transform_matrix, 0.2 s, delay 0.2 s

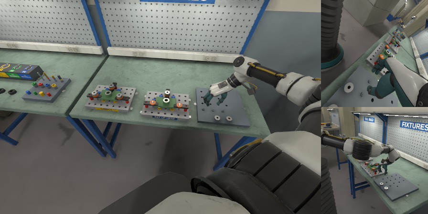R 340 -539 979, 1 0 -100, 47 88 0, 42, tips 15 18 124, 23 75 125, 6 76 125, -10 40 66, -22 39 60. Base. Head -30 50. Camera 58 -46 1535, 56 -32 -77, -50 -87 0
matrix: -0.881 0.473 0.009 0.340 0.473 0.881 -0.003 -0.539 -0.009 0.001 -1.000 0.979; gripper: 0.042; thumb: 0.015 0.018 0.124; index: 0.023 0.075 0.125; middle: 0.006 0.076 0.125; ring: -0.010 0.040 0.066; little: -0.022 0.039 0.060
base: 0.000 0.000 0.000
head: -0.522 0.871

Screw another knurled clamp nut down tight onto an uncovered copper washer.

matrix: -0.999 0.049 0.000 0.287 0.049 0.999 0.000 -0.552 0.000 0.000 -1.000 0.953; thumb: 0.015 0.017 0.124; ring: -0.010 0.040 0.065; little: -0.021 0.039 0.059
